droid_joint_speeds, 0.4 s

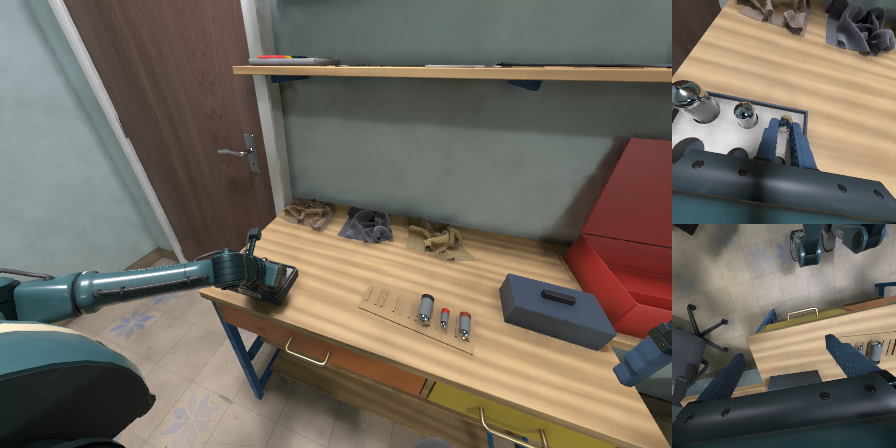R joints 98 75 -86 122 98 -99 48, 362 -316 997, 0 0 -100, 0 100 0, 110. L joints 34 72 -58 115 26 -47 -118, 501 342 827, 71 1 -70, 1 -100 0, 17. Torso joints 365. Base. Head 20 34. Camera 112 30 1311, 77 28 -56, 34 -94 0

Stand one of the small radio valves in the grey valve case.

[0.00, 0.00, 0.00, 0.00, 0.00, 0.00, 0.00, 0.00, 0.00, 0.00, 0.00, 0.00, 0.00, 0.00, 0.00, 0.71, 0.000, 0.000, 0.000, 0.000, 0.00, 0.00]
